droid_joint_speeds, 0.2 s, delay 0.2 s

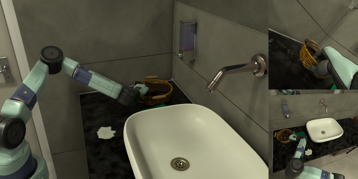R joints 81 -68 116 93 140 71 -111, 259 644 38, -4 50 -86, -8 86 50, 0, tips 18 40 123, 23 58 125, 6 50 125, -12 50 122, -26 52 109. Camera 829 -441 729, -44 77 -46, 88 47 -5

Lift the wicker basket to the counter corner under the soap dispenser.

[0.00, 0.00, 0.00, 0.00, 0.00, 0.00, 0.00, 0.97, 0.011, -0.047, 0.010, 0.007, 0.034, 0.006, 0.001, 0.026, 0.006, 0.000, 0.016, 0.000, 0.000, 0.015, 0.000]
